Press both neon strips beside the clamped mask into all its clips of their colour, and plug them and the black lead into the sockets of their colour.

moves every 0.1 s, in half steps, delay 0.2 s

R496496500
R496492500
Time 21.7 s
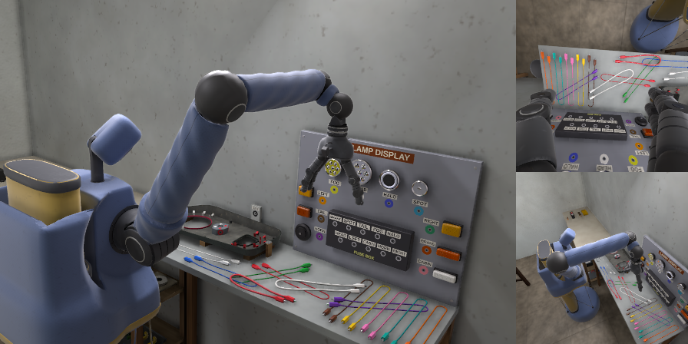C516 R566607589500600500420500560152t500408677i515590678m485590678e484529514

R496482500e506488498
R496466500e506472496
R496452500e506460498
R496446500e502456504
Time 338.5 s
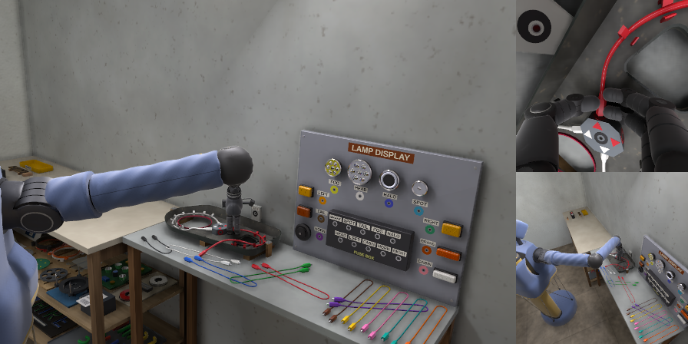C516 R487695711503596527498527404004t500485659i515511661m485513661e488587581

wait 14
R496498498t500514490i500488492m500488492
Rt500503496i500500497m500498497
R494496500t500493499i500510499m500507499
Rt500491500i500512500m500509500
Rt500490501i500511501m500510501
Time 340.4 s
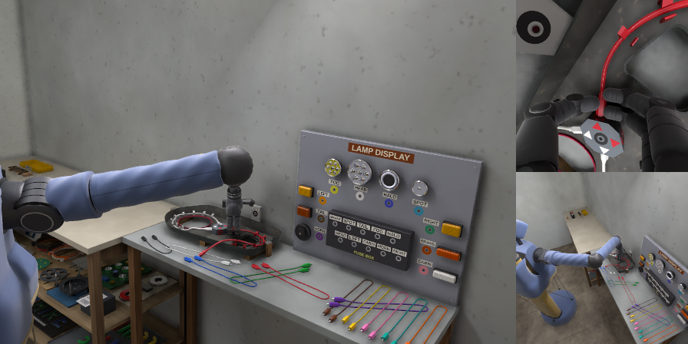C516 R487695711503596527498527404005t500485658i515511660m485513660e488587581

R496494498t500495501i500505501m500506501
R496492498t500499500m500502500
R496486496
R496478494m500499500
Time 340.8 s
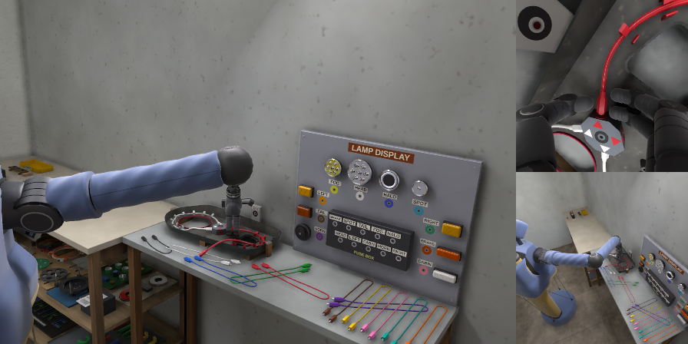C516 R486695711503596527498527404025t500475659i515522660m485523660e488587581

R493462485498500496500
R488452477495498492500
R475452460491492483500e496484498
R460458443486488475500
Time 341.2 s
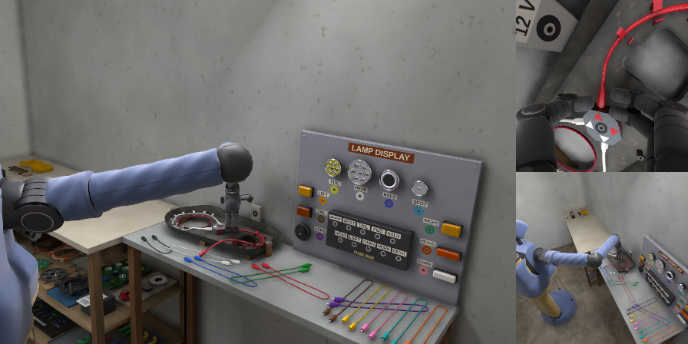C516 R486689709505596527499527404024t500476658i515522660m485522660e488584580

R443470424480486466500
R434484413477486462500
R445494428478488468500
R464498447484492479500
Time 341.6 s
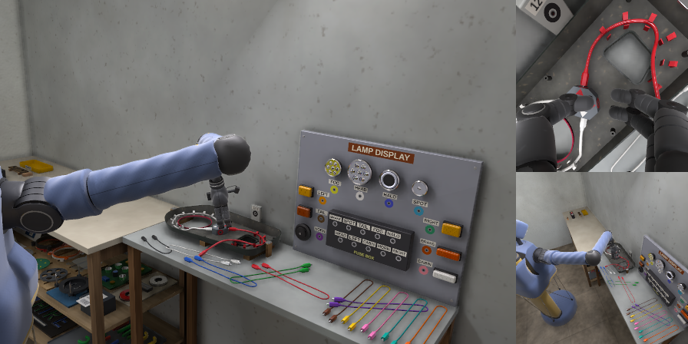C516 R476682695523596517512514402023t500476658i515522660m485522660e486578579

R471500456485494485500e488478529
R471500458485494485500e477454536
R467500459487494485500e471444540
R465504455487494485500e467444546
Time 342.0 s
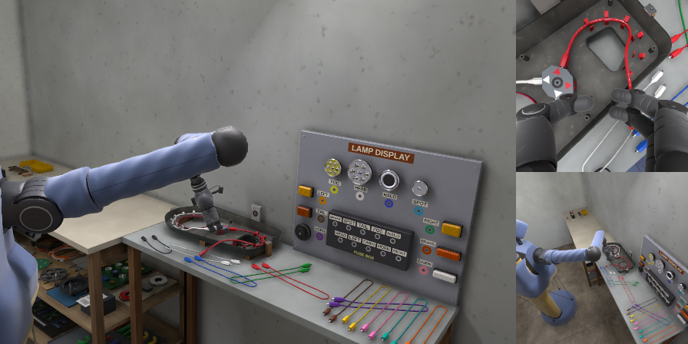C516 R469681684538592508520500402023t500476658i515522660m485522660e484573584

R464510449485494483500e464448554
R464514449485494483500e462454559
R465522451487494487500e453448563
R467530453489496489500e443440570
